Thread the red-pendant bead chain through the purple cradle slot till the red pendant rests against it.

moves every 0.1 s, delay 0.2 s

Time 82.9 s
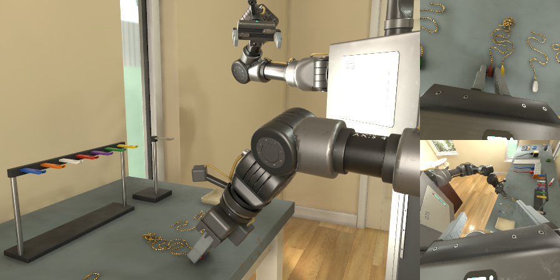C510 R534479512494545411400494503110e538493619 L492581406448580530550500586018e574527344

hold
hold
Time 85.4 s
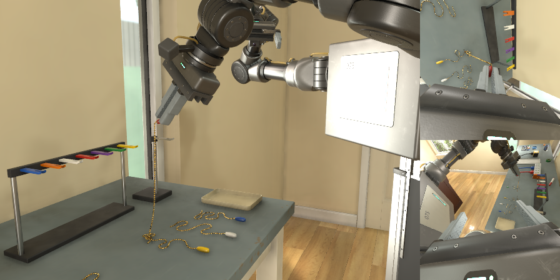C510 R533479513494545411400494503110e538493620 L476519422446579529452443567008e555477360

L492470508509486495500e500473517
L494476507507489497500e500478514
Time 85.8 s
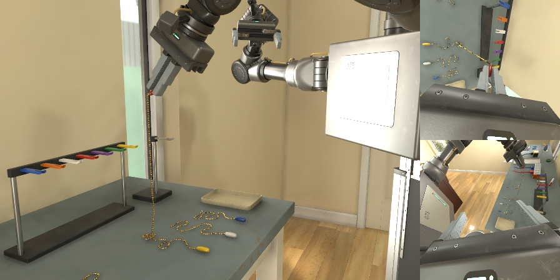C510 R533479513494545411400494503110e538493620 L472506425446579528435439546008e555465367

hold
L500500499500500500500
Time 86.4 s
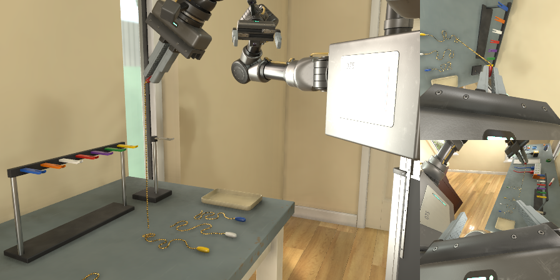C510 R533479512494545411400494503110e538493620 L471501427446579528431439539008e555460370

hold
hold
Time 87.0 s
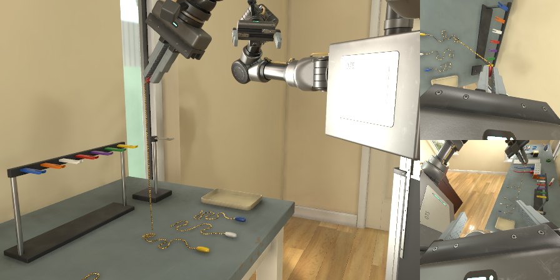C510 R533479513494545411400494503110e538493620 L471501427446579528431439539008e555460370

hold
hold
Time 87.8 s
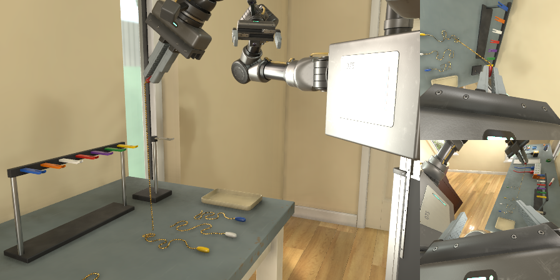C510 R533479513494545411400494503110e538493620 L471501427446579528431439539008e555460370

hold
hold
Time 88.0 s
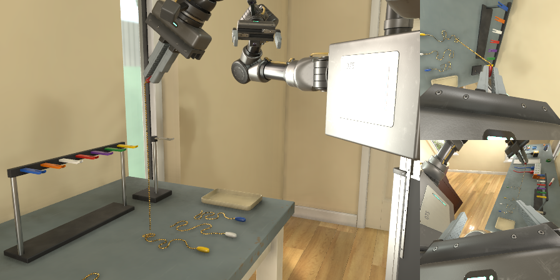C510 R533479513494545411400494503110e538493620 L471501427446579528431439539008e555460370

hold
hold
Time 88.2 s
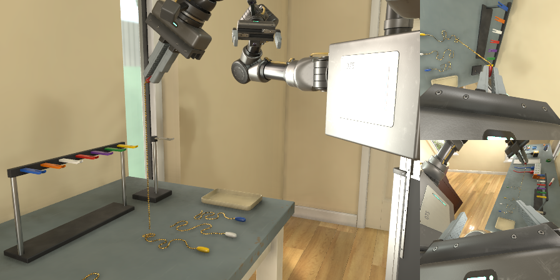C510 R533479513494545411400494503110e538493620 L471501427446579528431439539008e555460370

hold
hold
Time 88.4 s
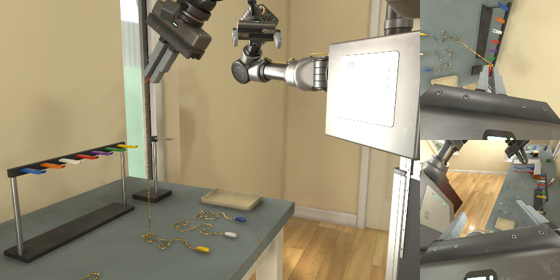C510 R533479513494545411400494503110e538493620 L471501427446579528431439539008e555460370

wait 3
L500500501501499500500
L496501503503496499500
L492502505505493497500
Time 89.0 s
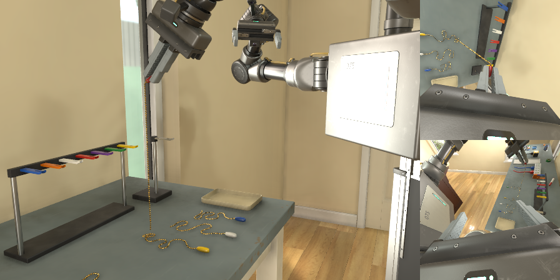C510 R533479513494545411400494503110e538493620 L471501427445579528431439538008e555461370

L487503508507489496500
L484504511509486496500
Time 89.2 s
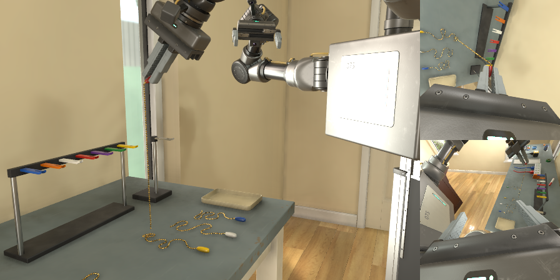C510 R534479512494545411400494503110e538493620 L470502428446579528428439533008e554461372

L482504512510485495500
L482504512510484495500
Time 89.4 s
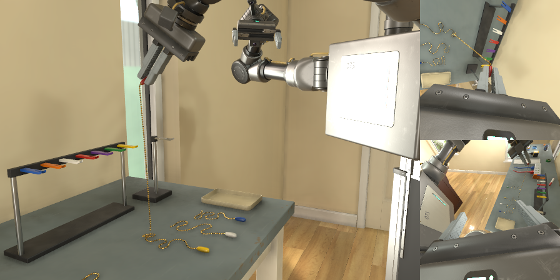C510 R534479512494545411400494503110e538493620 L467502429446579528424439524008e552461373

L483505511510484495500
L485506510510484496500
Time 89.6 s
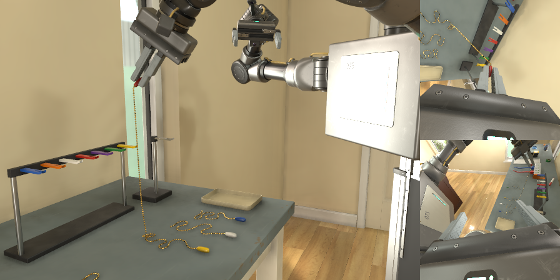C510 R533479513494545411400494504110e538493620 L462503433446579528419442508008e548463380

L486508508511484496500
L488509508511484495500
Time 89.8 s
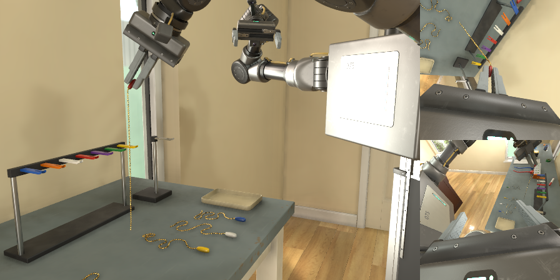C510 R533479513494545411400494503110e538493620 L459505435445579527417445494008e546464383

L489509506511484495500
L491510506510485495500
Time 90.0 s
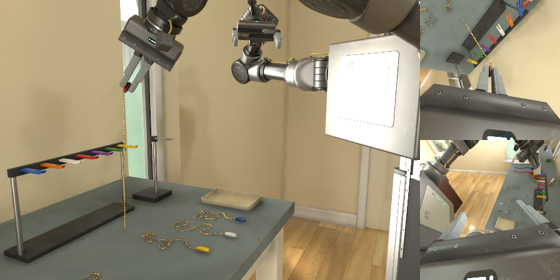C510 R533479513494545411400494503110e538493620 L457506436445579527417448483008e545466384

L492512505510485495500
L493513504510484496500
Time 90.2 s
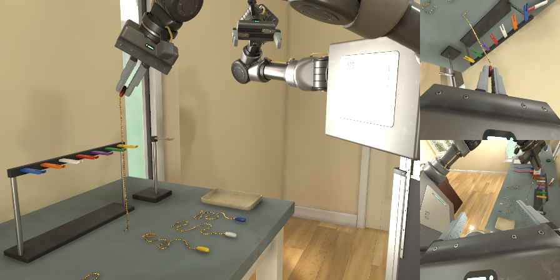C510 R533479513494545411400494503110e538493620 L454509438445579527418454466008e542468388

L494514503510484496500
L495514502511484495500
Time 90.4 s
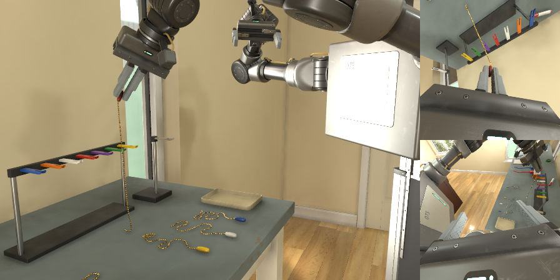C510 R533479513494545411400494503110e538493620 L453512439445579526421460454008e541471389

L496515501511485495500
L497516501511485496500
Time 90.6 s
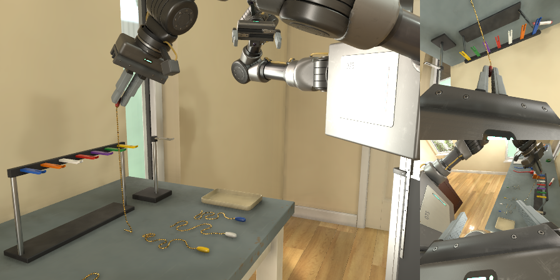C510 R533479513494545411400494503110e538493620 L451515439444579526426467442008e540474390

L498517500511484496500
L499517500510485495500
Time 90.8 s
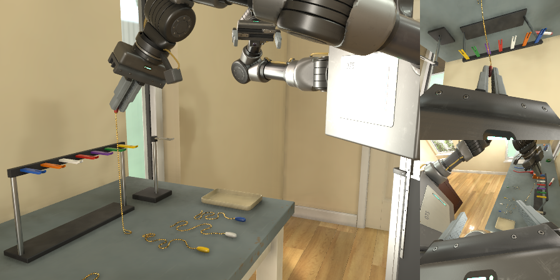C510 R533479513494545411400494503110e538493620 L451518439444579526432474431008e539477390

L499517500510485495500
L499517500510485495500
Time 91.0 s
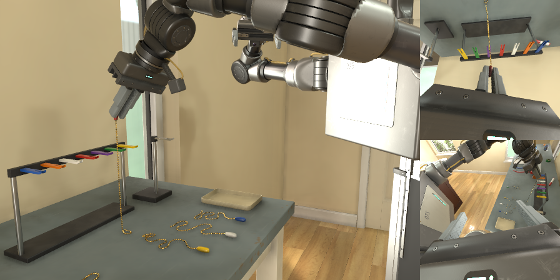C510 R533479512494545411400494503110e538493620 L450522439444579526439482422008e538480389

L499514500509487496500
L499511499507490497500
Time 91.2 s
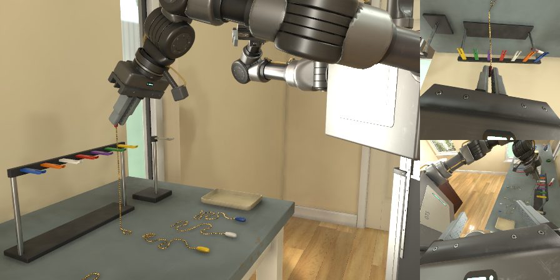C510 R533479513494545411400494503110e538493620 L450525439444579525448490415008e538484389

L500506499504494498500
hold
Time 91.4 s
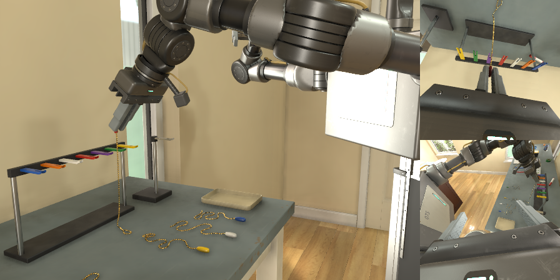C510 R533479513494545411400494503110e538493620 L450528439444579525455496411008e538486389

hold
hold
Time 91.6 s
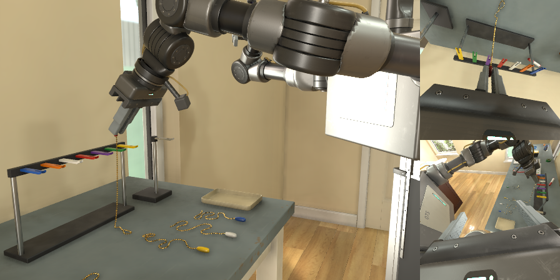C510 R533479512494545411400494503110e538493620 L450528439444579525456498410008e537486389

hold
L500500500
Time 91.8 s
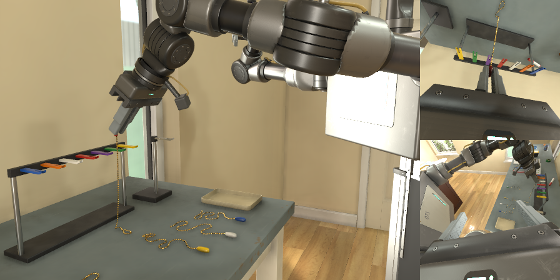C510 R533479513494545411400494503110e538493620 L450528439444579525456498410008e537486389

hold
hold
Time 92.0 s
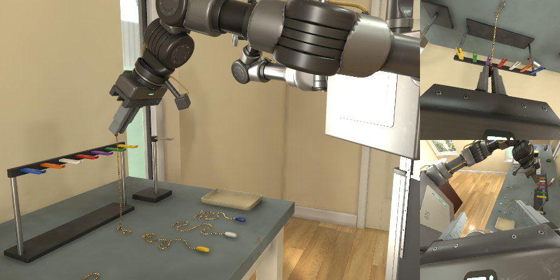C510 R533479513494545411400494503110e538493620 L450528439444579525456497410008e537486389

hold
L500501500
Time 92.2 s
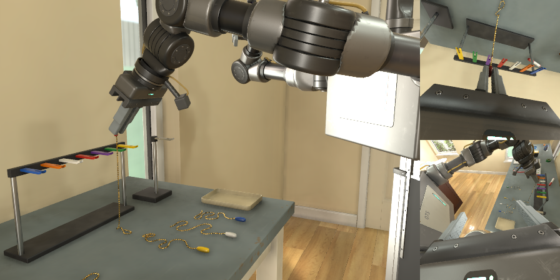C510 R533479513494545411400494503110e538493620 L450528439444579525456497410008e537486389

L497505501
L494509502501499500500
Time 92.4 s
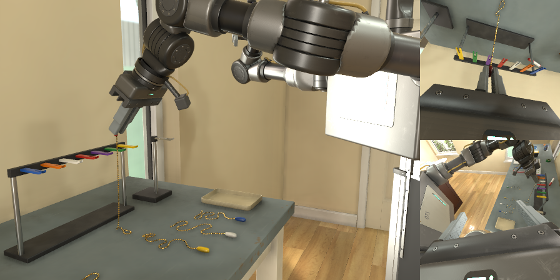C510 R533479513494545411400494503110e538493620 L450528439444579525456497410008e537486389

L491511504
L490510506
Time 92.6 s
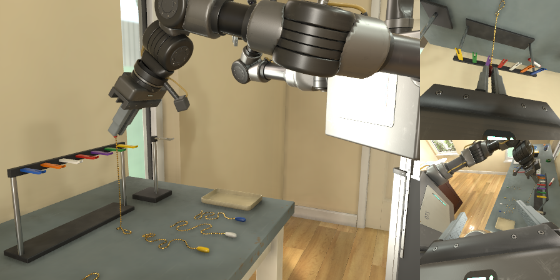C510 R534479512494545411400494503110e538493620 L449530440444579525457498410008e537487390

L489509506
L489508506
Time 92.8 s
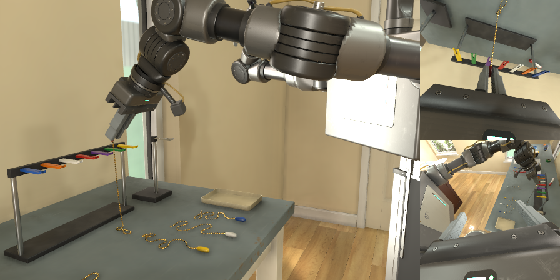C510 R533479512494545411400494503110e538493620 L447532440444579525457498410008e537488391

L492508504
L495508503
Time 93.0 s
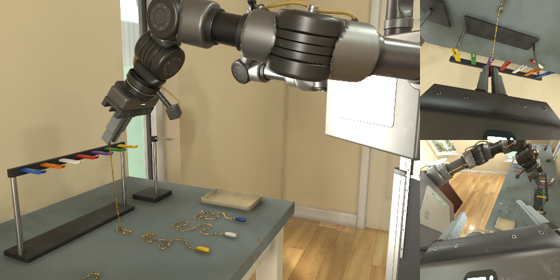C510 R533479513494545411400494503110e538493620 L444534442444579525457498410008e535489396

L498508500
L499506500
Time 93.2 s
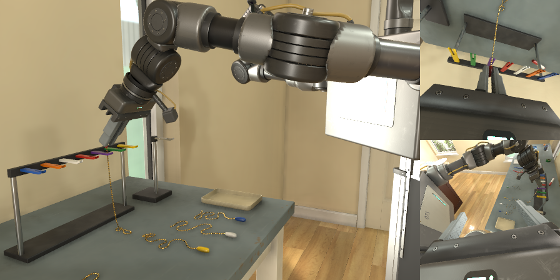C510 R533479513494545411400494503110e538493620 L443536443444579525457498410008e535489397

L500504500
hold
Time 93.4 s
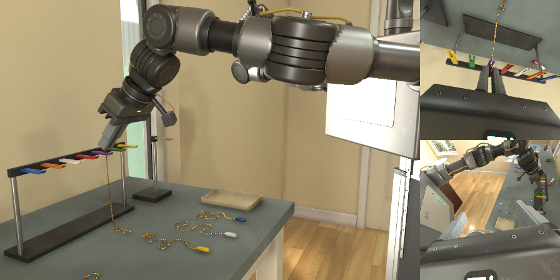C510 R533479512494545411400494503110e538493620 L443537443444579525457498410008e535491397

hold
hold
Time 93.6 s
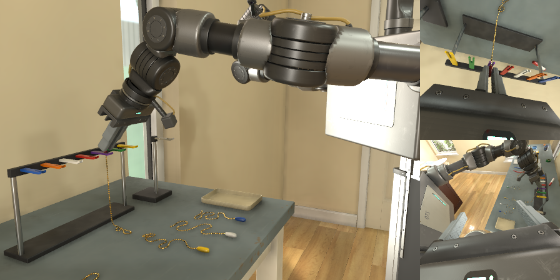C510 R533479512494545411400494503110e538493620 L443538443444579525457498410008e535491397

hold
L500500500500500500532
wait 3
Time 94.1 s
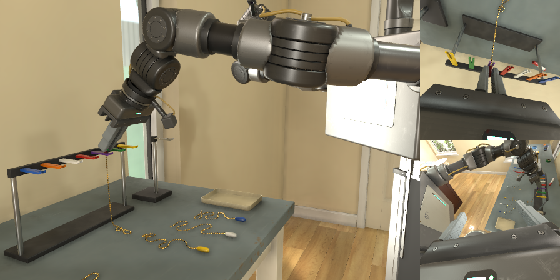C510 R534479513494545411400494503110e538493620 L443538443444579525457498410008e535491397

hold
hold
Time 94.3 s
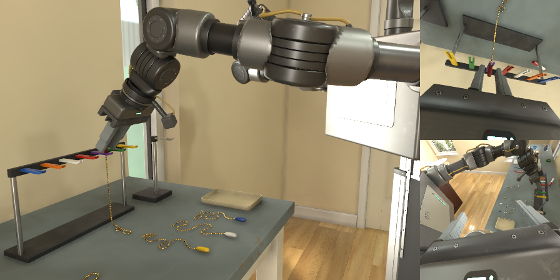C510 R533479513494545411400494503110e538493620 L443538443444579525457498410031e535491397

L502497499
L506492497
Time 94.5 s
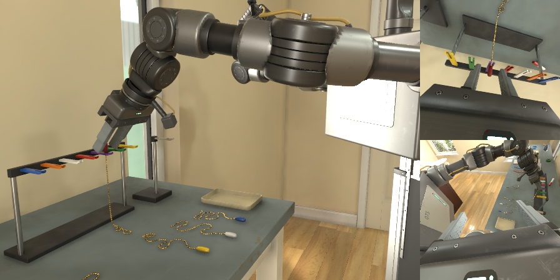C510 R533479513494545411400494503110e538493620 L443538443444579525457498410040e535491397

L513482494e505488485
L521471490
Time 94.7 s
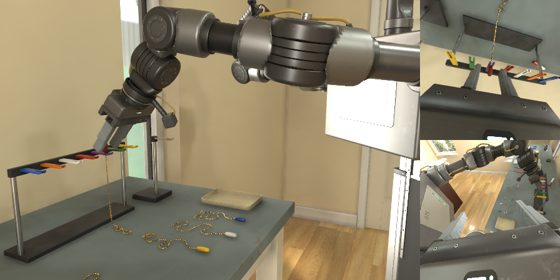C510 R533479513494545411400494503110e538493620 L444537443444579525457498410040e535491396

L527463488
L528461487
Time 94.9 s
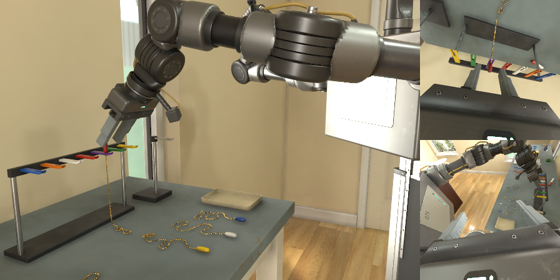C510 R533479513494545411400494503110e538494619 L447531441444579525457498410040e537487391

L524466489e512475480
L516476493e510477487
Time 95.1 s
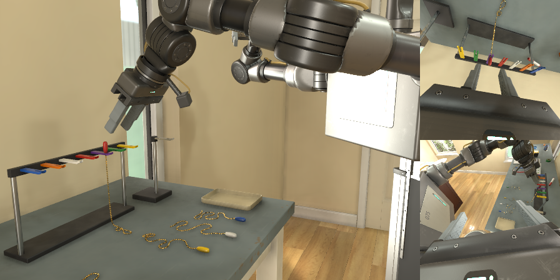C510 R533479513494545411400494503110e538493619 L452525439443579525457498410040e538485388

L509487497
L504495499
